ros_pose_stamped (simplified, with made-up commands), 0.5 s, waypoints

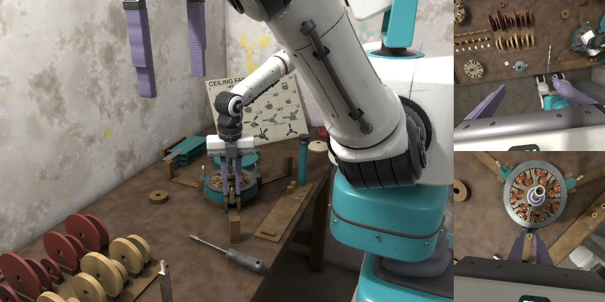R 454 -104 79, 0 0 -100, -87 -50 0, 25. L 362 251 492, 0 0 -100, 0 -100 0, 128. Base. Camera 18 726 626, 43 -80 -41, -89 -46 -3
right_pose: {position: {x: 0.4542, y: -0.1045, z: 0.0785}, orientation: {x: -0.865, y: 0.502, z: 0.000, w: 0.000}}
right_gripper: {position: 0.0249}
left_pose: {position: {x: 0.3622, y: 0.2509, z: 0.4924}, orientation: {x: -1.000, y: 0.000, z: 0.000, w: 0.000}}
left_gripper: {position: 0.1280}
base: {forward: 0.0000, left: 0.0000, turn_left: 0.000}

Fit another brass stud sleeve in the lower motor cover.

right_pose: {position: {x: 0.4196, y: -0.1487, z: 0.1326}, orientation: {x: -0.784, y: 0.620, z: -0.001, w: 0.001}}
left_pose: {position: {x: 0.3621, y: 0.2509, z: 0.4924}, orientation: {x: -1.000, y: 0.000, z: 0.000, w: 0.000}}
base: {forward: 0.0001, left: 0.0000, turn_left: 0.000}
